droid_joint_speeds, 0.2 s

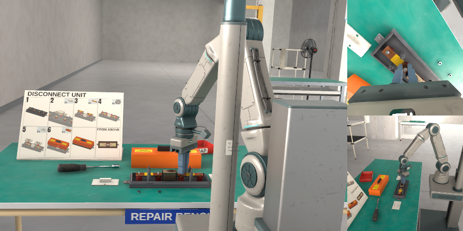R joints -19 18 6 122 -2 40 -25, 431 165 901, 0 1 -100, -77 63 1, 13. Torso joints 469. Base. Camera -860 358 1339, 98 -12 -18, -11 -99 4

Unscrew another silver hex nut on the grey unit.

[-0.23, 0.00, -0.23, 0.00, 0.11, 0.00, 1.18, 0.88, 0.000, 0.000, 0.000, 0.00]
